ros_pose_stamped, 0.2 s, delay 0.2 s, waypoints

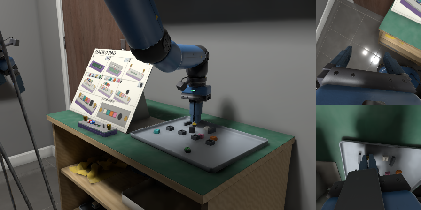R 620 -308 32, 0 -1 -100, -21 -98 1, 8. L 445 350 148, 44 16 -88, -12 -96 -24, 94. Camera -311 -495 329, 91 32 -25, 33 -94 0
right_pose: {position: {x: 0.6198, y: -0.3081, z: 0.0321}, orientation: {x: 0.995, y: -0.104, z: -0.001, w: 0.003}}
right_gripper: {position: 0.0076}
left_pose: {position: {x: 0.4447, y: 0.3495, z: 0.1481}, orientation: {x: -0.966, y: 0.085, z: -0.220, w: 0.103}}
left_gripper: {position: 0.0940}

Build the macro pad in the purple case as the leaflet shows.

right_pose: {position: {x: 0.6199, y: -0.3081, z: 0.0288}, orientation: {x: 0.995, y: -0.102, z: 0.006, w: 0.003}}
right_gripper: {position: 0.0000}
left_pose: {position: {x: 0.4446, y: 0.3496, z: 0.1481}, orientation: {x: -0.967, y: 0.084, z: -0.219, w: 0.104}}
